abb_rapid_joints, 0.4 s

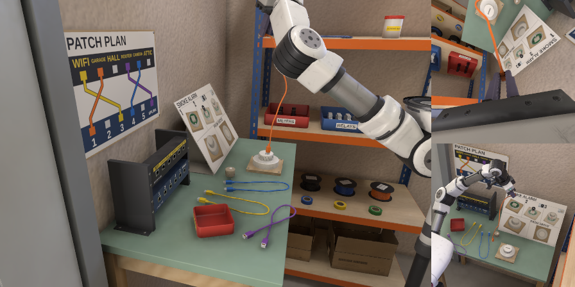R joints -13 121 53 76 -100 -106 -32, 678 -293 1398, 34 -31 -89, 67 75 0, 12. Torso joints 677. Camera 476 733 1407, 32 -87 -37, -94 -35 0
MoveAbsJ [-13.1,120.7,53.3,75.5,-99.8,-106.5,-32.4], vmax, fine, tool0;
g_MoveTo 12.4;
Set_torso [676.7];

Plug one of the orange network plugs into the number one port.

MoveAbsJ [-28.7,118.9,48.9,88.6,-102.3,-108.3,-44.8], vmax, fine, tool0;
g_MoveTo 0.3;
